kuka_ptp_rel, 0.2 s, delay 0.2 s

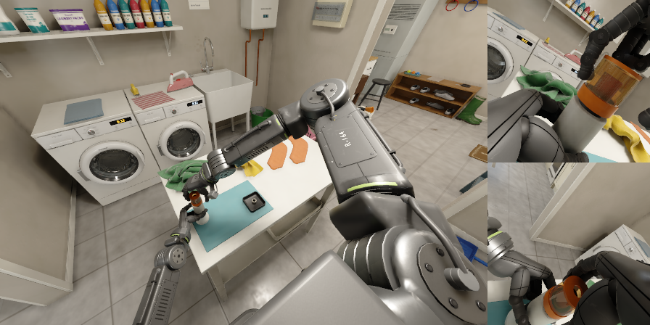R joints 105 39 -132 108 62 -22 40, 508 -101 155, 2 0 -100, 66 75 1, 51, tips 13 7 105, 20 71 106, 6 71 105, -9 33 56, -18 33 50. L joints 9 1 -34 81 39 -11 46, 519 -106 78, 22 -94 -25, -98 -22 -2, 25, tips 13 -19 104, 20 -55 105, 6 -58 105, -9 -36 47, -18 -35 43. Torso joints 810. Base. Head -33 43. Camera 123 -47 665, 61 -39 -69, -54 -84 0

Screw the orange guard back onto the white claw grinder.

R: PTP_REL {A1 -7.13, A2 2.39, A3 9.64, A4 -3.88, A5 10.65, A6 -8.42, A7 -21.06}
R: GRIP(50.5)
L: PTP_REL {A1 0.24, A2 0.35, A3 -0.49, A4 -0.50, A5 0.51, A6 0.67, A7 0.00}
L: GRIP(10.0)
SET_torso({t1 2.5})
